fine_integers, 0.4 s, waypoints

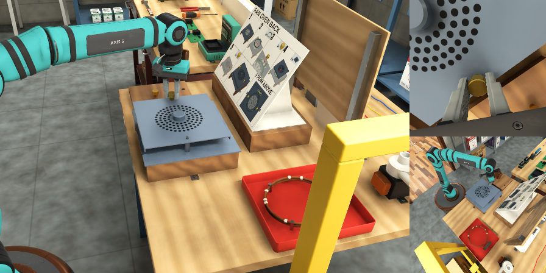R 744 -47 986, 0 0 -100, -58 82 0, 23. Camera 26 -944 1649, 57 58 -59, 73 -68 3
74409,-4717,98629,-9479,29941,58,2340

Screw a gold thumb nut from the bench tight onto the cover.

74400,-4661,98490,7278,30544,40,42
